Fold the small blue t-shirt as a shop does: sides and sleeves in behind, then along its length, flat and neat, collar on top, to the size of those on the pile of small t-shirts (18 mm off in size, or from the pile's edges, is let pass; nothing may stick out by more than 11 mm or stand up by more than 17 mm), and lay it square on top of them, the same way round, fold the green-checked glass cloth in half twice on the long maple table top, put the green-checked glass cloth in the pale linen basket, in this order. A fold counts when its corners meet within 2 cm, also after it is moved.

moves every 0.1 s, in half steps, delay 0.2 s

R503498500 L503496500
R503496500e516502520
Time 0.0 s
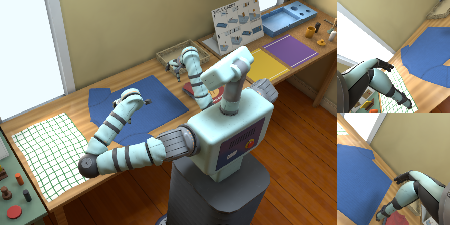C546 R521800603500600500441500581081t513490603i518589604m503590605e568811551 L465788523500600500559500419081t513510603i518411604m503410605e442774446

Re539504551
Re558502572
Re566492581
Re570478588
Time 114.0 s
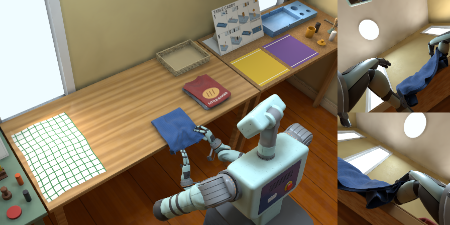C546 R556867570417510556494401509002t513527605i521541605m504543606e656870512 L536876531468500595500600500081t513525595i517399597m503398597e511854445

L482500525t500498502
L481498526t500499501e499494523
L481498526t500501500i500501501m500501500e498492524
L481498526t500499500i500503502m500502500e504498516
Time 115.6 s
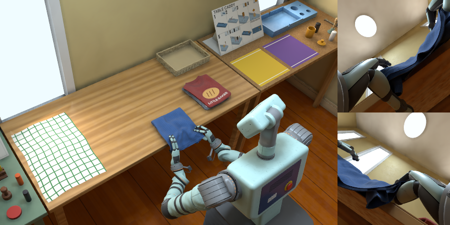C546 R556867570417510556494401509002t513527605i521541605m504543606e656870512 L522871551463500593500600500081t513521597i517400597m503399599e519859449

L510486488497500497500
L509492489
L505494493
L503496497500500500500
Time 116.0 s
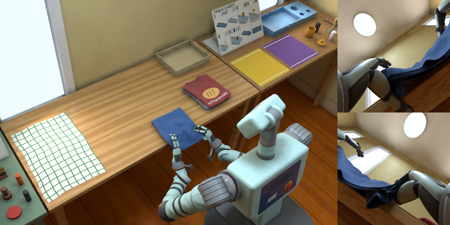C546 R556867570417510556494401509002t513527605i521541605m504543606e656870512 L523867549463503593502600498081t513521597i517400597m503399599e517858445

hold
hold
Lt500500501m500502501
L501496499499500499500t500496503i500504503m500506503
Lt500495503
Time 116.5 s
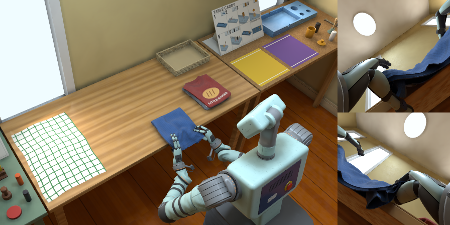C546 R556867570417510556494401509002t513527605i521541605m504543606e656870512 L524867548463503593502600497081t513521597i517400597m503399599e517858444

L500498497i500505503m500505503
L500498497497500500500i500506504m500504503
L502498496i500506503m500504502
L502498496499500499500t500499500i500507503m500505502
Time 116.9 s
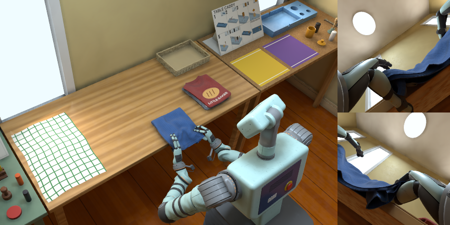C546 R556867570417510556494401509002t513527605i521541605m504543606e656870512 L524867548463504593503600497081t513517600i517404600m503405602e516858444

L501498499497500497500t500497502i500507503m500505502
L501498499t500497502i500504502
L502498496499500499500t500495503m500504501
L502498496499500499500t500493503i500504501m500505500
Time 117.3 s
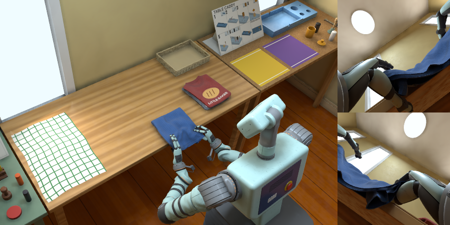C546 R556867570417510556494401509002t513527605i521541605m504543606e656870512 L524867548463507593504600495081t513516601i517411604m503410605e516858443

L500498497499500499500t500493502i500505500
L501498499497500500500m500504500
L503498497497500500500t500497501i501504500m500505500
L503498497499500499500t500494500i501505500m500505500
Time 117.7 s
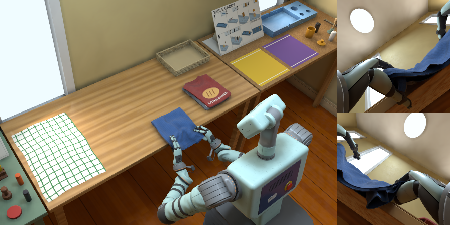C546 R556867570417510556494401509002t513527605i521541605m504543606e656870512 L524867548463508592505600493080t513509604i517417606m504416605e516858442

Li500505500m500505500
Li500504500m500505500
Lt500496500i500505500m500505500
Lt500494500i500505500m500505500
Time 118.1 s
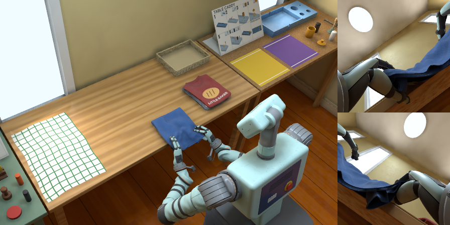C546 R556867570417510556494401509002t513527605i521541605m504543606e656870512 L524868547463510592506600492068t513502605i518423605m504421605e516858442

Li500505500m500505500
Lt500495500i500505500m500505500
Lt500495500i500505500m500505500
Lt500495500i500505500m500505500
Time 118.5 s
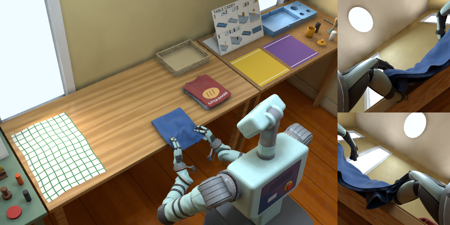C546 R556867570417510556494401509002t513527605i521541605m504543606e656870512 L524868547463510592506600492057t513497604i518428605m504427605e516858442

Lt500495500i500505500m500505500
Lt500495500i500505500m500505500
Lt500495500i500505500m500505500
Lt500495500i500505500m500505500
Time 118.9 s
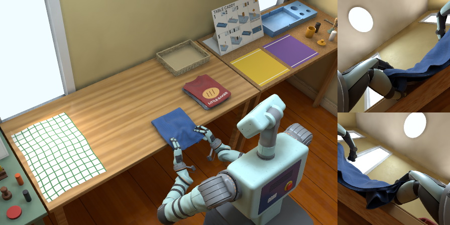C546 R556867570417510556494401509002t513527605i521541605m504543606e656870512 L524868547463510592506600492045t513491604i518434605m504433605e516858442

Lt500496500i500505500m500505500
Lt500496500i500505500m500505500
Lt500496500i500505500m500505500
Lt500496500i500505500m500505500
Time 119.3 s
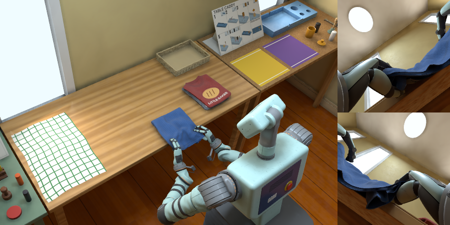C546 R556867570417510556494401509002t513527605i521541605m504543606e656870512 L524868547463510592506600492034t513486604i518440605m504439605e516858442

Lt500495500i500505500m500505500
Lt500495500i500506500m500505500
Lt500495500i500506500m500505500
Lt500495500i500506500m500506500
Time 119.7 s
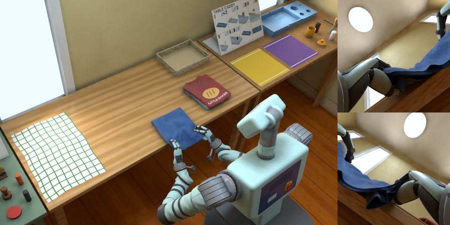C546 R556867570417510556494401509002t513527605i521541605m504543606e656870512 L524868547463510592506600492023t513482605i518446605m504445605e516858442

Lt500495500i500506500m500506500
Lt500495500i500506500m500506500
Lt500495500i500507499m500506499
Lt499494500i500507498m500507499
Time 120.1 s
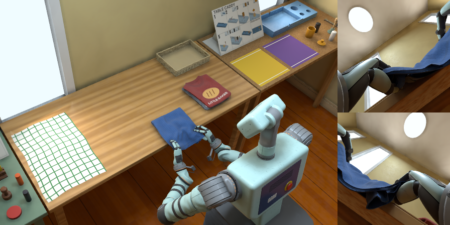C546 R556867570417510556494401509002t513527605i521541605m504543606e656870512 L524868547463510592506600492012t513476605i518453606m504451606e516858442

Lt499493500i500507498m500507499
Lt500497499i500504499m500507499
Lt500492498i499505499m500504498
Lt501483495i498510496m500507496
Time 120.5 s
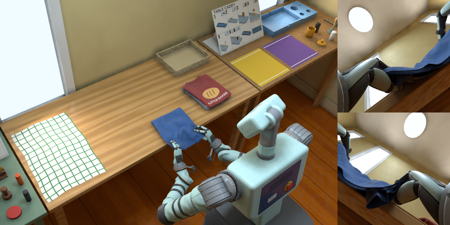C546 R556867570417510556494401509002t513527605i521541605m504543606e656870512 L524867547463510592506600492006t513474606i519456606m504455607e516858442

R500496500 L500496500499500499500t502476492i498515494m501509495
R500492500496500498500 L500492500496500496500t502475491i498516493m501511495
R501486499493502495500 L499486499492500494500
R501480499490502493500 L500480497489502491500
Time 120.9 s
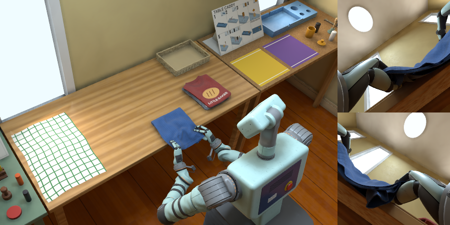C546 R556867570417511555493401509002t513527605i521541605m504543606e656870512 L524867547463511592507599491004t512472605i516456606m504456607e515858442

R500474500488502490500 L499474499488502490500
R500472500488502490500 L499472499488500490500
R501472499486502491500 L500470500488502490500
R501470499486500491500 L500470500486502491500
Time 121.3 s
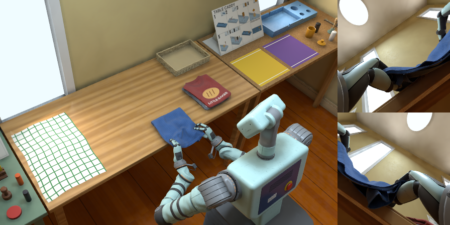C546 R556863571419521555487402518002t513527605i521541605m504543606e657870508 L524863547465521591513598482003t513472605i517456606m504457607e512856439

R501468501488500490500 L500468500486502491500
R500468503488502490500 L499468501488502490500m500509495
R498466504488502490500 L496466504488500490500e483484502
R497466506486502491500 L494464505488500490500e481484506
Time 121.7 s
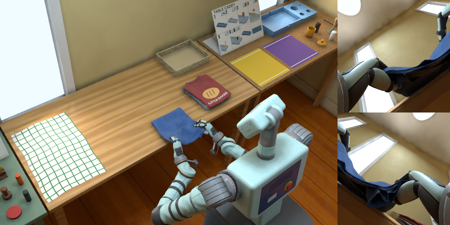C546 R556858571422532553480406528002t513527606i521541605m504543606e656870503 L524858548468534589520594472003t513472605i517456606m504457607e509854437

R497464508486502491500 L495464507488502490500e483484508
R495464510488500490500 L494464508488502490500
R494466508489500491500e465496497 L494466508489500491500
R497474506490502493500e473498503 L497474506492500494500
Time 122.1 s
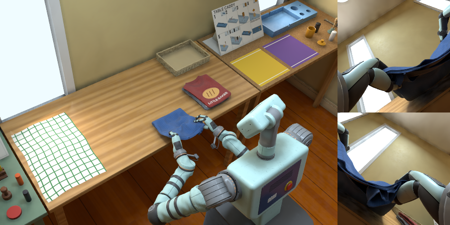C546 R555851573425544550473411538002t513527606i521541605m504543606e649870497 L522851549472545585527589463003t513472605i517456606m504457607e505851437

R501484504495502494500e483498502 L500482503494500497500
R501490501
hold
L501498499500500500500
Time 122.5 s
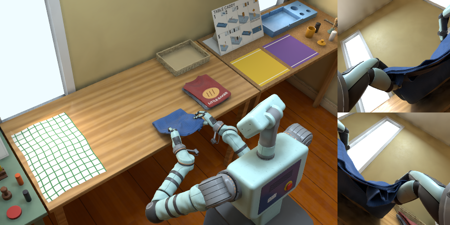C546 R554847574428550547469415543002t513527606i521541605m504543606e643869497 L521847550474551582531585458003t513472605i517456606m504458607e503848439

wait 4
R504498499
hold
hold
hold
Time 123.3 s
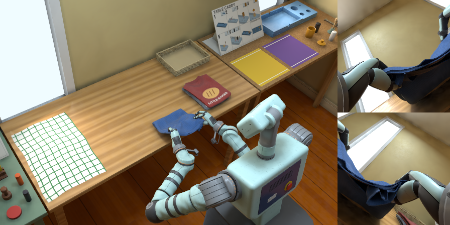C546 R554847574428550547469415543002t513527606i521541605m504543606e643869497 L521847550474551582531585458003t513472605i517456606m504458607e503848439

Re509502516
Re527504535
Re535504547
Re536502551
R501496499e536500557
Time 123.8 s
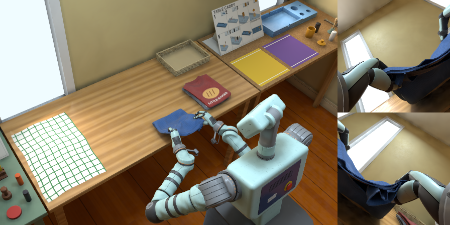C546 R554847574428550548469415543002t513527606i521541605m504543606e646870500 L521847550474551582531585458003t513472605i517456606m504458607e503848439

Re537494561
Re537490567
Re539484575
Re537476585
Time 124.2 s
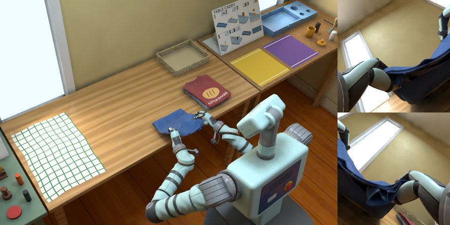C546 R554847574428550548469415543002t513527606i521541605m504543606e654870511 L521847550474551582531585458003t513472605i517456606m504458607e503848439

Re536466592
Re530456598
R500492500497500500500e517462574 L500492500499500499500
R500488503496500498500e503478541 L500488500496500496500
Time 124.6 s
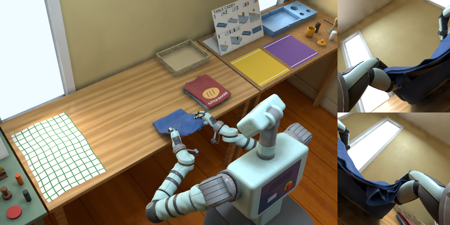C546 R554847574428550548469415542002t513527606i521541605m504543606e663865529 L521847550474551582531585457003t513472605i517456606m504458607e503848439

R499482501493500495500 L499482501493500495500
R497476503490500493500 L496476504492500494500
R495470507486500491500m500492496 L494470505489500491500
R497468508485500489500 L494466505486500491500
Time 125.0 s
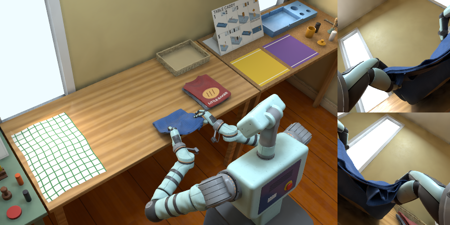C546 R554845575429553546468417545002t513527606i521541605m504543606e665859540 L521845551475554581533583455003t513473605i517456606m504458607e502847440

R495464507486500488500t502526491 L494462508485500489500
R494462508486500488500t502526490 L494464508484500488500e481472526
R494464508486500488500 L494464505485500489500e481470526
R495464507486502488500t503527490 L493464507485500489500
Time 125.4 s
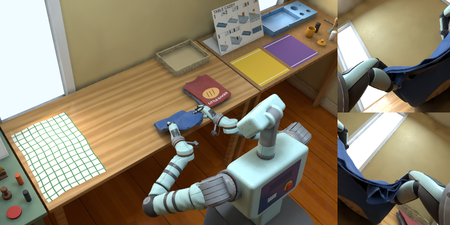C546 R553839576434563540461425553002t513526606i521541605m503542606e661855547 L520839553480563575539575447003t513473605i517456606m504458607e499843444

R495464507484502488500m502492496 L494464508486500488500
R493464507484500488500e465472530 L494464508486500488500
R493466510486500488500 L494466508484500488500
R493468510486500488500 L494468508484500488500
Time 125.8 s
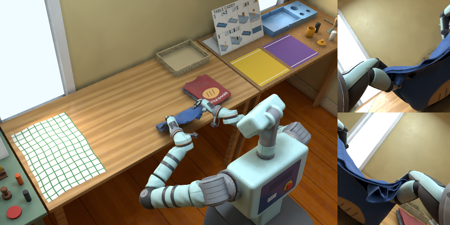C546 R551832578440573533455435562002t512527606i521540605m503542606e654850554 L518832554486573567545565439003t513473605i517456606m504458607e496838450

R494468508485500487500 L494468508485500489500
R495468510485502487500 L493468510485500489500
R494468508485502489500 L494468508485500489500
R493468507485500489500 L494466508485500489500e490462528
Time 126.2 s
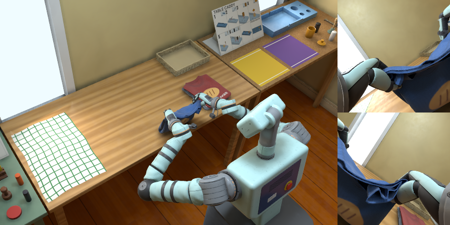C546 R550826580447582524450447569002t512527606i521540605m506543606e646844559 L517826556492582557550553431003t513473605i517456606m504458606e494832457

R496466504486500488500 L495466507486500488500
R498464504486500488500 L497464503486500488500
R500462503486500488500 L500464500485500489500
R500462500486500488500e473454524 L500460500485500489500
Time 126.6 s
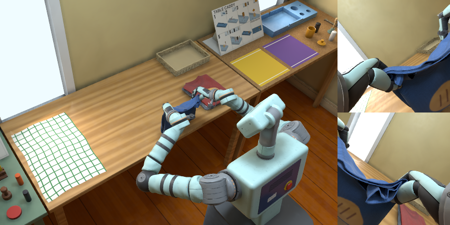C546 R548820582455588514446460574002t512527606i521540605m506542606e638838563 L515820558500588548554540426003t513473605i517456606m504458606e493824463

R500460500485502489500e479448527 L500460500485500489500
R500458500485502489500 L500458500485500489500
R500460500488500490500t503527490 L500462500488500490500
R501466499490500493500 L501466499489500491500
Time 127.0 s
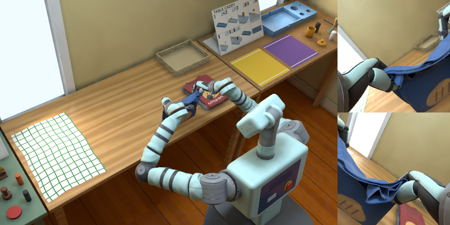C546 R548812582463593504443474578002t512527606i521540605m506542606e632828568 L515812558507593537556527422003t513473605i517456606m504458606e492816469

R501472499492500494500 L501472499492500494500
R501478499493500495500 L501478499494500497500
R501486499 L501486499497500497500
hold
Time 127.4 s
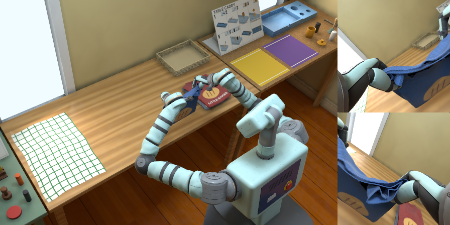C546 R548805583469595496442484580002t512527606i521540605m506542606e628820571 L515805558513595529558516420003t513473605i517456606m504458606e491808472

hold
R503496497
hold
hold
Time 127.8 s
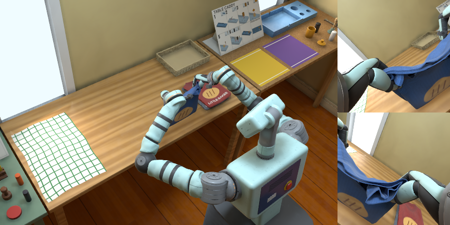C546 R548804583470595495442486580002t512527606i521540605m506542606e627818571 L515804559515595527558514420003t513473605i517456606m504458606e491807473

R503496497 L503498497
hold
hold
hold
